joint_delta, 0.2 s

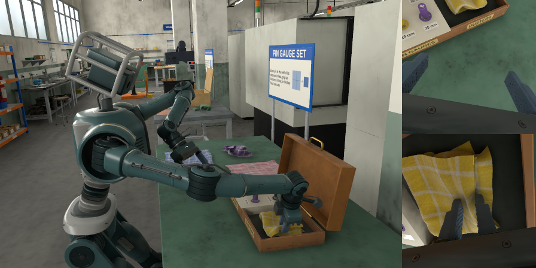R joints 79 34 -90 50 -70 74 -166, 602 -245 39, 0 39 -92, -5 -92 -39, 19. L joints 111 15 -106 134 -127 66 -86, 346 -58 188, 53 -42 -74, -63 -78 -2, 110. Torso joints 367. Base. Camera 210 -1159 634, 13 96 -26, 99 -14 -5

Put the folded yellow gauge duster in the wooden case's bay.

R500500500500500500500505 B500500500
